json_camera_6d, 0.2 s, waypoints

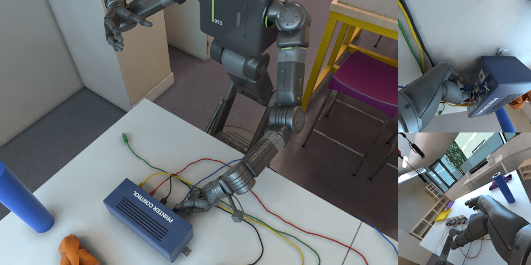R -187 -291 907, 78 57 -24, -60 58 -55, 96, tips 15 -12 123, 21 106 124, 4 106 125, -13 107 122, -28 104 102. L -60 235 978, -98 18 4, -14 -53 -84, 2, tips 15 -34 124, 16 -58 126, 6 -44 65, -10 -42 58, -22 -41 53. Base. Camera 953, -3 -62 -78
{"right": {"position": [-0.187, -0.291, 0.907], "rotation": [0.173, -0.577, -0.798, -0.598, 0.583, -0.550], "gripper": 0.096, "thumb": [0.015, -0.012, 0.123], "index": [0.021, 0.106, 0.124], "middle": [0.004, 0.106, 0.125], "ring": [-0.013, 0.107, 0.122], "little": [-0.028, 0.104, 0.102]}, "left": {"position": [-0.060, 0.235, 0.978], "rotation": [0.132, 0.828, -0.545, -0.136, -0.530, -0.837], "gripper": 0.002, "thumb": [0.015, -0.034, 0.124], "index": [0.016, -0.058, 0.126], "middle": [0.006, -0.044, 0.065], "ring": [-0.010, -0.042, 0.058], "little": [-0.022, -0.041, 0.053]}, "base": [0.000, 0.000, 0.000]}

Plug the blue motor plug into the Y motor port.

{"right": {"position": [-0.187, -0.291, 0.907], "rotation": [0.174, -0.577, -0.798, -0.598, 0.582, -0.551], "gripper": 0.096, "thumb": [0.015, -0.012, 0.123], "index": [0.021, 0.106, 0.124], "middle": [0.004, 0.106, 0.125], "ring": [-0.013, 0.107, 0.122], "little": [-0.028, 0.104, 0.102]}, "left": {"position": [-0.061, 0.236, 0.978], "rotation": [0.133, 0.828, -0.545, -0.136, -0.530, -0.837], "gripper": 0.001, "thumb": [0.016, -0.046, 0.121], "index": [0.018, -0.046, 0.122], "middle": [0.006, -0.045, 0.063], "ring": [-0.010, -0.043, 0.056], "little": [-0.022, -0.042, 0.051]}, "base": [0.000, 0.000, 0.000]}
